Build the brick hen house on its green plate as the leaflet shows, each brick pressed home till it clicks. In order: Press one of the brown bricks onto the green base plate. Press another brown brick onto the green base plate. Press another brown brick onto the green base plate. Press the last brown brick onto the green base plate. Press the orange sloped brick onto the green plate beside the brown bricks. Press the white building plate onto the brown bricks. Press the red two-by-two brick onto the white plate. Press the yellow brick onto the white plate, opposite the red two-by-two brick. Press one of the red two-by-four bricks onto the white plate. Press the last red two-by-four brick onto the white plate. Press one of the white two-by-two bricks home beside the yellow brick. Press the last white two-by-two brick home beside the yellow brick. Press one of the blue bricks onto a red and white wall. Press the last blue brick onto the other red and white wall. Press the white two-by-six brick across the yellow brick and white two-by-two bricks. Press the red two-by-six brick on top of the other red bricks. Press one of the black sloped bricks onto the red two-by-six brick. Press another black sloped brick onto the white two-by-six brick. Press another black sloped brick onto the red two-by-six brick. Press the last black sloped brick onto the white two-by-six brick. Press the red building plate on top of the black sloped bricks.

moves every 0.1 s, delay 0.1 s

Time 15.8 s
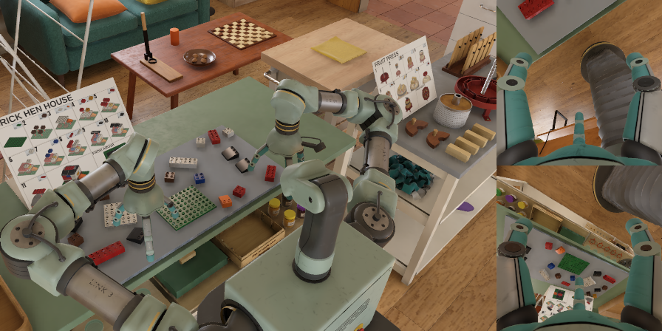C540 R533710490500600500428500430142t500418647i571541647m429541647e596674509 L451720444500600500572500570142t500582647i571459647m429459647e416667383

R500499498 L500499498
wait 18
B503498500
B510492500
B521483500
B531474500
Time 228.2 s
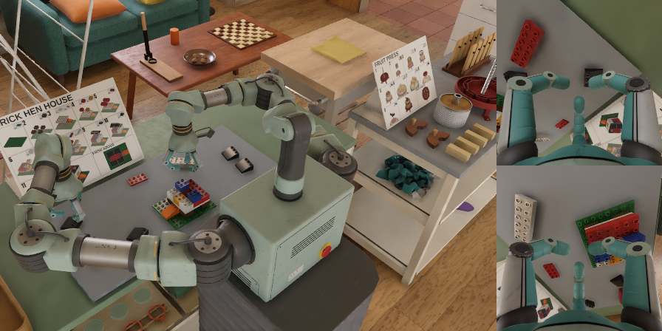C540 R461754544502600500484500401031t500477632i521512632m479512633e526695567 L388752483500600500405500468032t500524632i521488632m480488632e400704414

R476514561501522502500
R478519554501521502500
R483521543500517502500
R489522529500513501500
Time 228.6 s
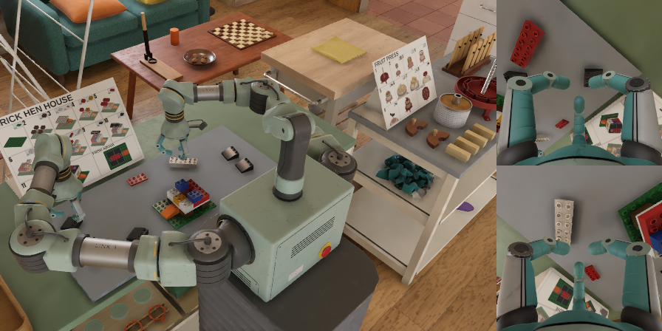C540 R451760566501600500456500410032t500476632i521512632m479512633e522700565 L388752483500600500405500468032t500524632i521488632m480488632e400704414

R494519516501508501500
R498513506501505501500
R500507501
hold
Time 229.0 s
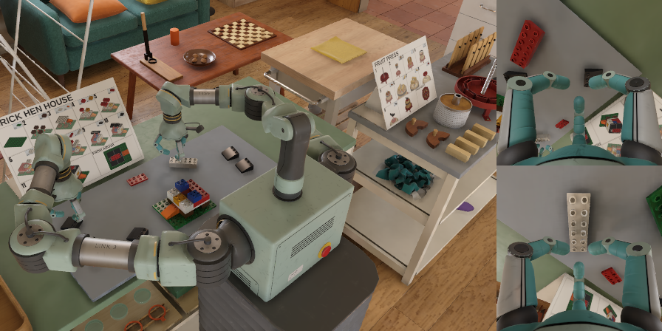C540 R449766571500600500450500414032t500476632i521512632m479512633e520703564 L388752483500600500405500468032t500524632i521488632m480488632e400704414

hold
hold
R502505500
R502512501
R502515501
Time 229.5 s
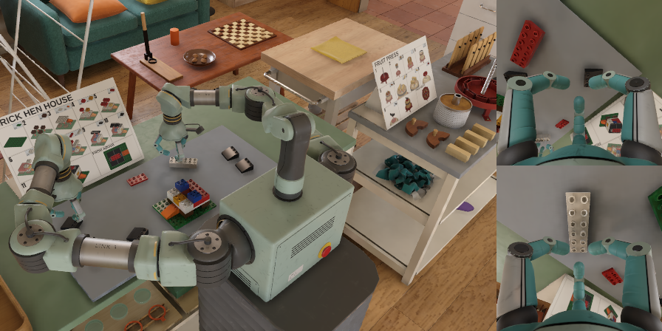C540 R449767571500600500449500414032t500476632i521512632m479512633e520704564 L388752483500600500405500468032t500524632i521488632m480488632e400704414

R502513500
R502508499
R502504499
R502501500
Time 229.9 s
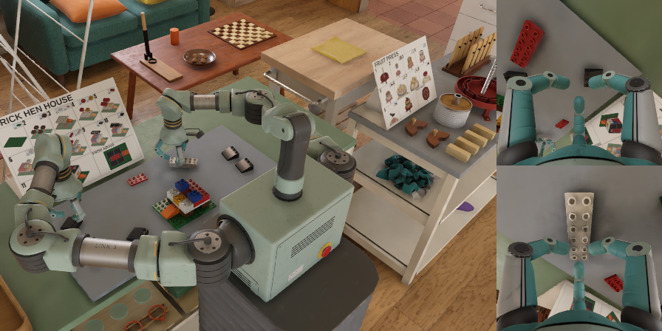C540 R449772571500600500449500414032t500476632i521512632m479512633e520707564 L388752483500600500405500468032t500524632i521488632m480488632e400704414

hold
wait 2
Rt500505500i496498500m504498500
R502499499
Ri496498500m505498500
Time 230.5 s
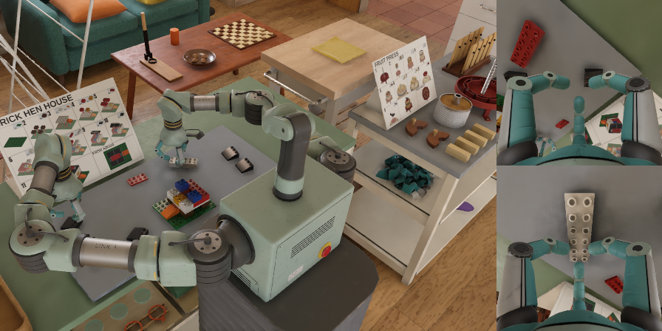C540 R449772571500600500449500414031t500477632i520511632m480511633e520708564 L388752483500600500405500468032t500524632i521488632m480488632e400704414

Rt500503500i496498500m505498500
Rt500500501i496498500m504498500
Rt500500499i497498498m503498498
R502500500t500505496i492495494m509495493
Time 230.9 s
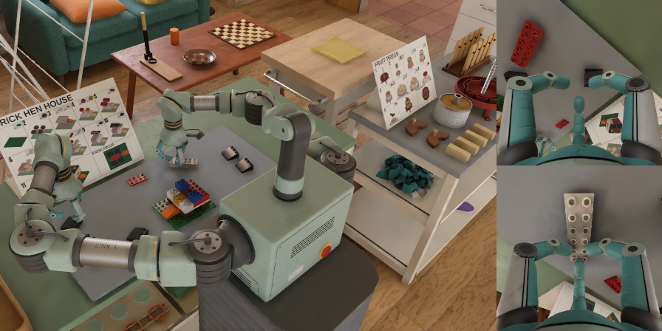C540 R449772571500600500449500414023t500481633i517510633m483510634e520708564 L388752483500600500405500468032t500524632i521488632m480488632e400704414

Rt500509494i487493490m514493489
Rt500508495i489494492m512494491
Rt500506496i491495494m510495492
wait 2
R502498500
R502497500
R502492499
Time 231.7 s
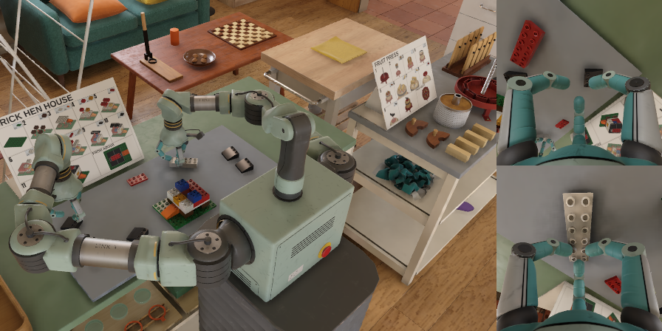C540 R449772571500600500449500414023t500480632i516509632m483509633e520708564 L388752483500600500405500468032t500524632i521488632m480488632e400704414

R501485499500499500500
R502475496500494500500
R504467491500485500500
R506463483500476500500
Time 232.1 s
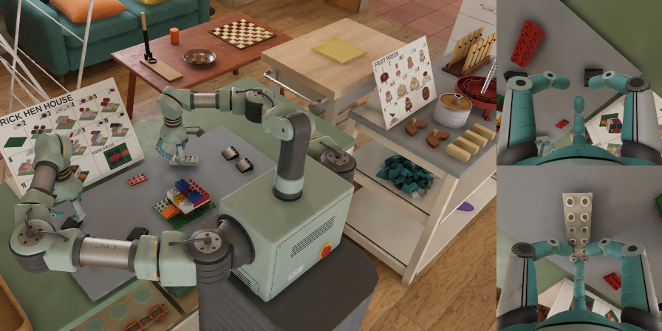C540 R449768571500600500451500413023t500480632i517509632m483509632e520705564 L388752483500600500405500468032t500524632i521488632m480488632e400704414

R508464475500469500500
R510469469500464500500
R511475466500462500500
R512480464500461500500
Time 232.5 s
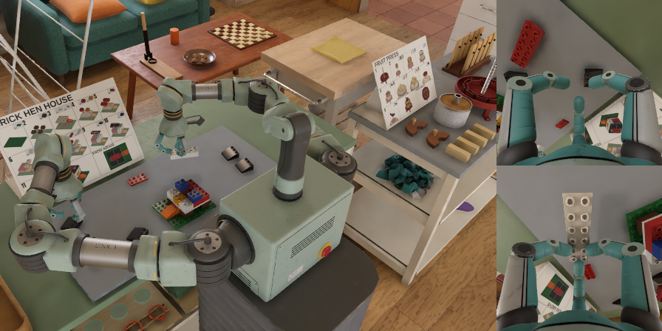C540 R452755562500600500488500401023t500480632i517509632m483509632e523695565 L388752483500600500405500468032t500524632i521488632m480488632e400704414

R511484463500461500500
R511487462500461500500
R511489463500462500500
R512491462499462499500
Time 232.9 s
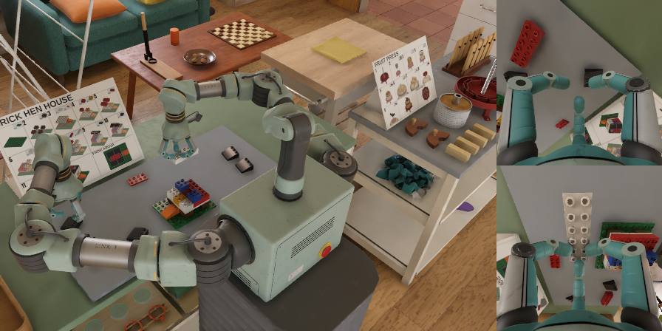C540 R455751551500600501529501404023t500480632i517509632m483509632e524691565 L388752483500600500405500468032t500524632i521488632m480488632e400704414

R512492462499462499500
R512494462500461500500
R511496462500461500500e494498496
R511497462500462500500m510494493
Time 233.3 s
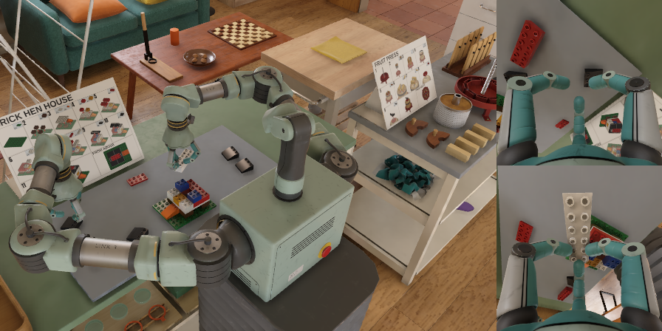C540 R458748538500600500569500428023t500480632i517509632m483509632e524687564 L388752483500600500405500468032t500524632i521488632m480488632e400704414

R511499463499462500500
R511500464499462500500
R511502465500461500500
R511503466500463500500t500508496i490494493m511493492
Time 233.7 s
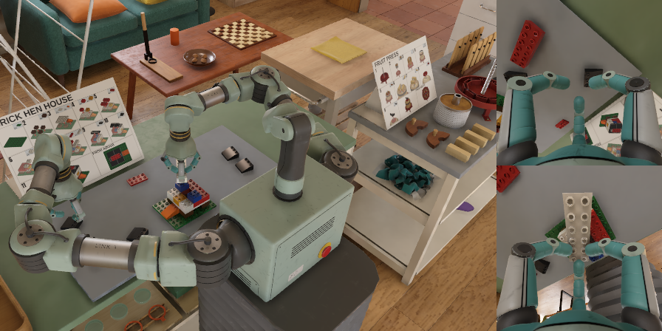C540 R462748525500600500594500467023t500480632i517509632m483509632e521686562 L388752483500600500405500468032t500524632i521488632m480488632e400704414

R510505471500467500500t500507496i491495494m510494493
R508506477499472500500
R505507485500478500500
R504506491500485500500
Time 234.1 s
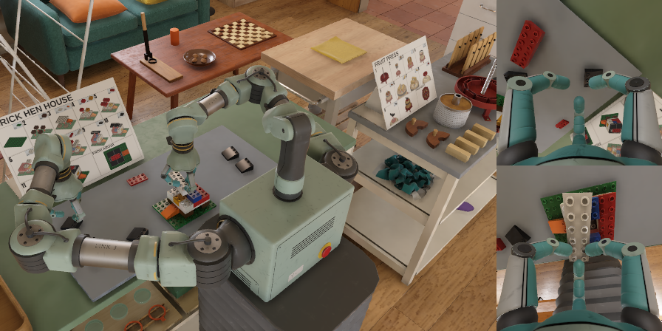C540 R465750514500600500600500508023t500480632i517509632m483509632e518685560 L388752483500600500405500468032t500524632i521488632m480488632e400704414

R502505495500491500500
hold
hold
hold
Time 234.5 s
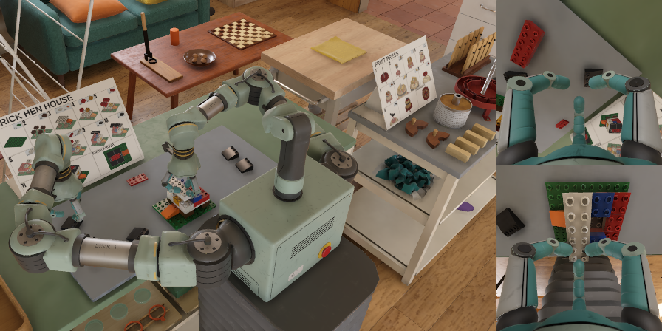C540 R465752511500600500597500523023t500480632i517509632m483509632e516686559 L388752483500600500405500468032t500524632i521488632m480488632e400704414

R502500499500499501500
R502501498501498502500
R502506497
R502510498
R502513499
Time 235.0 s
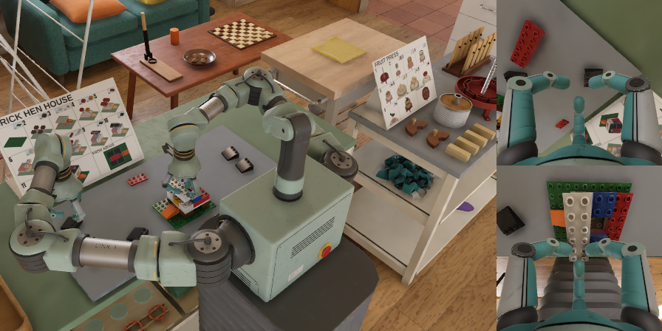C540 R465754511498600501597501524023t500480632i517509632m483509632e516687559 L388752483500600500405500468032t500524632i521488632m480488632e400704414

R501511501
R501508501
R502505500
hold
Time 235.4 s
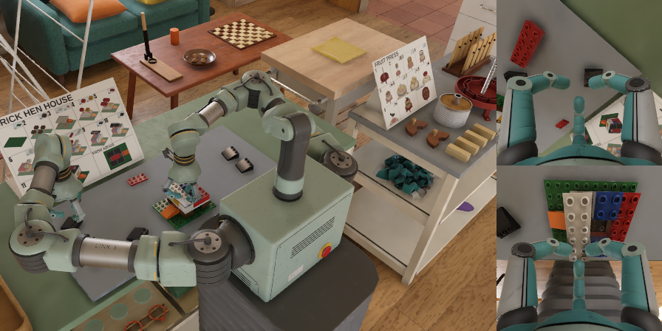C540 R465757511499600501597501524023t500480632i517509632m483509632e516689559 L388752483500600500405500468032t500524632i521488632m480488632e400704414

hold
hold
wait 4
R501498502500502501500
R501498503501503501500
